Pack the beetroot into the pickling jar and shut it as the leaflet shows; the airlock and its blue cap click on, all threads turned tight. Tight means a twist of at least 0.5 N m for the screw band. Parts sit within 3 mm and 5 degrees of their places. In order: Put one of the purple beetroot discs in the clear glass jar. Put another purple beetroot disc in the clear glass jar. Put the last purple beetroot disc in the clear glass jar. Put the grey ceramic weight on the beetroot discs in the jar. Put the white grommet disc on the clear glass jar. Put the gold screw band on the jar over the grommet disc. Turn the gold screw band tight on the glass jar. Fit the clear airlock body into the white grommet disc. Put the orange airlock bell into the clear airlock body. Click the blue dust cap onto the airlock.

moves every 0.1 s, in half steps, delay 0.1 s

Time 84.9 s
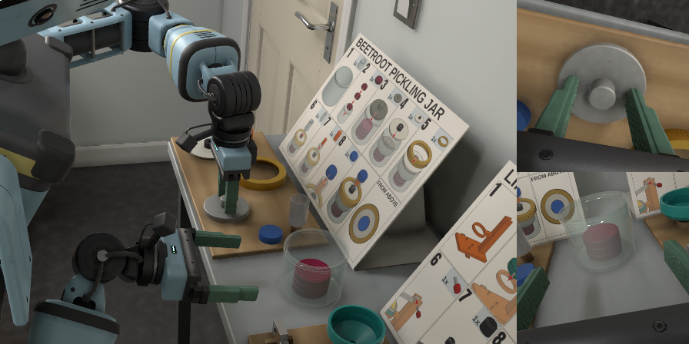C531 R508656443596517524524500403110e437689368 L499665497500600500476500597046e453603558

L500500500500500500472
hold
hold
hold
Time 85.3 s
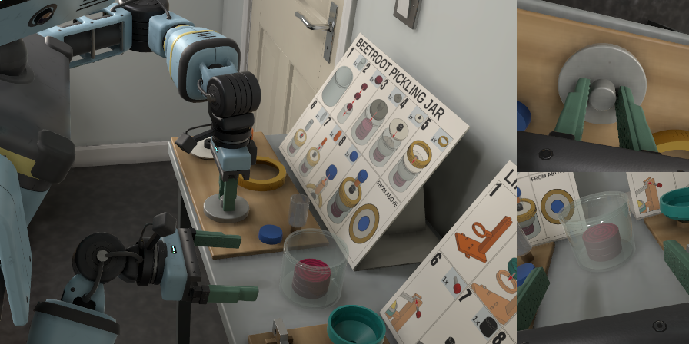C531 R508656443596517524524500403110e437689368 L499665497500600500476500597023e453603558

hold
hold
L500482500500500500493
L503462498e502476496
L510436489e506460491
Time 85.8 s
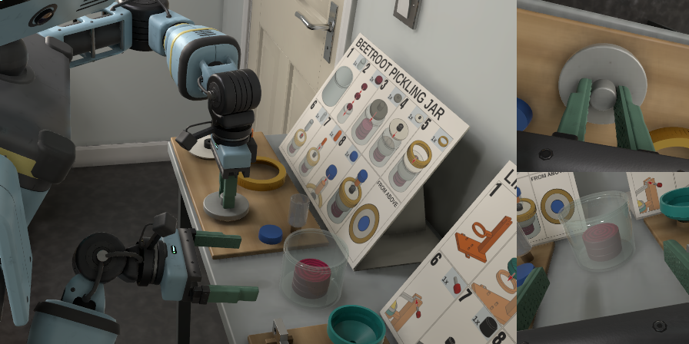C531 R508656443596517524524500403110e437689368 L499663497500600500476500597023e452603558

L516420477
L530420459
L544436443
L552454430
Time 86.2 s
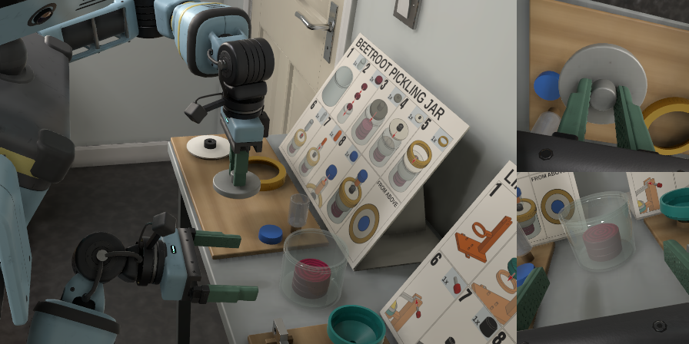C531 R508656443596517524524500403110e437689368 L504647490500600500476500597023e456595554

L559468421
L560480420
L562486419e546486413
L561492418
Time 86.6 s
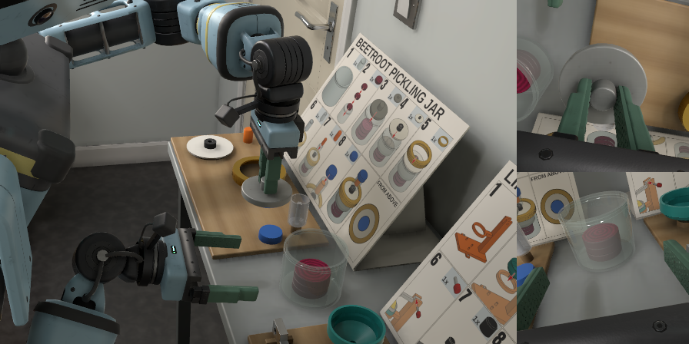C531 R508656443596517524524500403110e437689368 L516640473499600500476500597023e469591537

L561496418
L559500421
L554504432
L540504448
